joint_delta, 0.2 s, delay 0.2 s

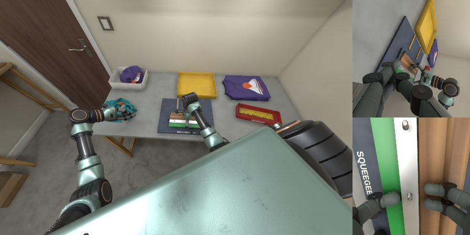R joints 8 6 92 6 -100 28, 464 -271 836, 0 0 -100, 88 -47 0, 32, tips 0 -24 130, 12 25 130, -12 25 130. L joints 22 0 84 58 -88 109, 573 36 1008, 18 -85 -50, 10 -49 87, 0, tips 0 -27 138, 12 -25 156, -12 -20 154. Torso joints 806. Base. Camera 116 -29 1554, 48 -23 -85, -42 -91 0

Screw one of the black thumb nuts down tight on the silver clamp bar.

R507505549507444506498t500500500i500498501m500498501 L500500501500500500500t500493493i500506499m500505500 B500500500
